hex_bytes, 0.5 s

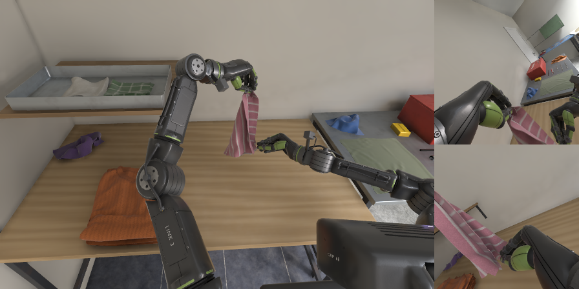R 172 564 665, -93 34 15, 15 -3 99, 0, tips 14 41 125, 21 50 125, 4 50 125, -12 51 122, -27 53 109. L 109 342 678, 48 83 30, -70 56 -44, 0, tips 17 -46 121, 19 -59 126, 4 -54 124, -13 -50 122, -28 -53 109. Base. Camera 777, 1 65 76, 100 -1 0

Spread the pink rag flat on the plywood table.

800800800800800800FFF8087FE7F2800800800800800800800800800800800800800800800800800800FFF800800800800800800800800800800800800800800800800800800
